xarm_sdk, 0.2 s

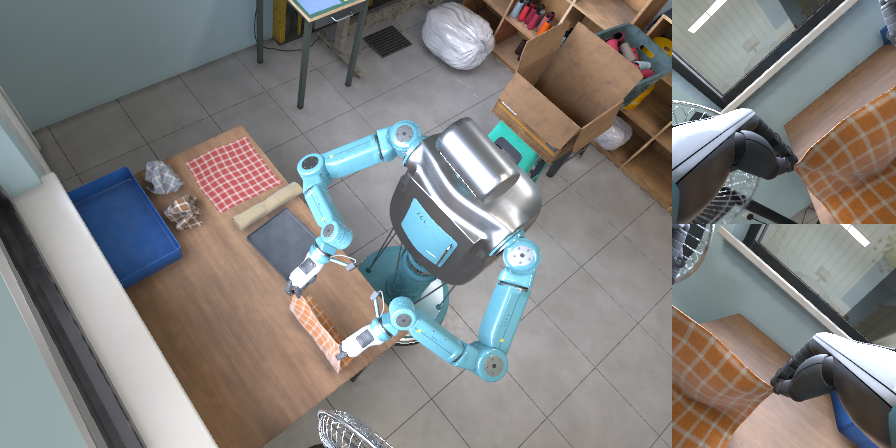R 592 -86 183, 23 9 -97, 97 1 23, 0, tips 12 42 124, 21 46 124, 4 50 125. L 592 128 183, 23 -8 -97, -97 0 -23, 0, tips 10 -41 124, 21 -42 123, 9 -52 128. Base. Camera 948 261 1505, -39 -31 -87, -78 61 13
right.set_servo_cartesian([591.6, -86.1, 182.6, 166.7, -4.8, 91.4])
right.set_gripper_position(0)
right.move_thumb(11.9, 42.5, 124.1)
right.move_index(21.2, 46.2, 124.3)
right.move_middle(3.6, 50.2, 125.4)
left.set_servo_cartesian([591.6, 128.4, 182.8, -166.6, -4.3, -91.2])
left.set_gripper_position(0)
left.move_thumb(9.6, -41.3, 123.8)
left.move_index(20.8, -42.2, 122.7)
left.move_middle(8.9, -51.6, 127.9)
base.move(0.0, 0.0, 0.0)

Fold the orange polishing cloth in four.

right.set_servo_cartesian([608.6, -86.3, 167.3, 168.2, -4.7, 91.3])
right.move_thumb(17.8, 68.4, 112.2)
right.move_index(18.5, 29.4, 115.7)
right.move_middle(5.2, 41.5, 120.6)
left.set_servo_cartesian([609.6, 128.8, 167.5, -168.2, -4.7, -90.6])
left.set_gripper_position(1)
left.move_thumb(18.6, -66.8, 112.3)
left.move_index(18.4, -30.1, 116.6)
left.move_middle(4.8, -37.2, 120.4)
base.move(-0.1, 0.0, 0.0)
